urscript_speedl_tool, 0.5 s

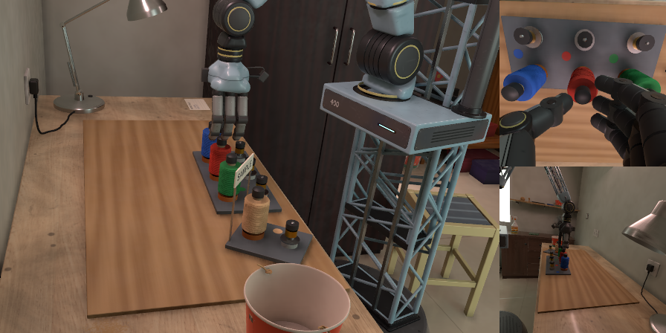R -18 465 1250, 0 100 0, 26 0 -97, 26, tips 0 -26 175, 30 24 178, 0 23 178, -30 24 178. Camera 623, 4 41 91, 99 -11 0

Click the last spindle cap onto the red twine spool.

speedl(in_tool([0.000, 0.001, 0.030, 0.00, 0.00, 0.00]), a=5)
rq_move(212)
set_thumb([0.000, 0.005, 0.000])
set_index([0.000, -0.004, 0.000])
set_middle([0.000, -0.005, 0.000])
set_ring([0.000, -0.005, 0.000])
